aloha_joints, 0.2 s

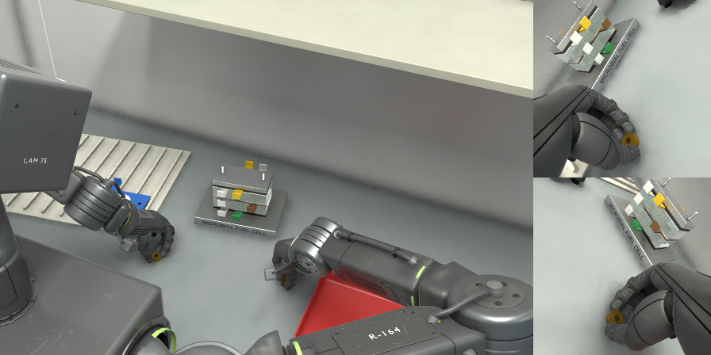R joints 101 57 -121 121 61 -36 38, 473 -155 812, 0 0 -100, 77 64 0, 13, tips 12 26 104, 20 51 105, 5 52 105, -8 35 47, -18 35 43. L joints 105 41 -126 132 39 -56 91, 431 91 813, -1 0 -100, -94 35 1, 13, tips 13 -26 105, 20 -51 105, 4 -51 106, -9 -35 47, -18 -35 43. Torso joints 617. Base. Camera -169 -349 1575, 74 27 -62, 38 -92 4
[1.836, 0.723, -2.196, 2.308, 0.679, -0.985, 1.585, 0.16, 0.013, -0.026, 0.105, 0.020, -0.051, 0.105, 0.004, -0.051, 0.106, -0.009, -0.035, 0.047, -0.018, -0.035, 0.043, 1.764, 0.998, -2.105, 2.108, 1.057, -0.637, 0.672, 0.16, 0.012, 0.026, 0.104, 0.020, 0.051, 0.105, 0.005, 0.052, 0.105, -0.008, 0.035, 0.047, -0.018, 0.035, 0.043, 0.617, 0.000, 0.000, 0.000]

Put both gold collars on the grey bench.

[1.895, 0.736, -2.176, 2.331, 0.757, -0.991, 1.553, 0.20, 0.013, -0.024, 0.105, 0.020, -0.054, 0.105, 0.004, -0.052, 0.106, -0.009, -0.036, 0.047, -0.018, -0.035, 0.043, 1.814, 1.009, -2.093, 2.128, 1.127, -0.669, 0.639, 0.21, 0.012, 0.024, 0.104, 0.020, 0.054, 0.105, 0.005, 0.055, 0.105, -0.008, 0.035, 0.047, -0.018, 0.035, 0.042, 0.617, 0.000, 0.000, 0.000]
